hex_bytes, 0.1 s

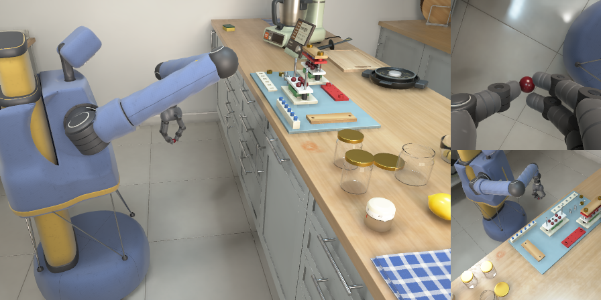R -264 903 1754, 1 100 0, -84 1 -54, 9, tips 0 -17 175, 15 17 178, -15 11 176. Base. Camera 1518, 0 48 87, 100 0 0

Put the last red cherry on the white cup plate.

7FD7FA790800800800FFF800800800800800800800800800800800800
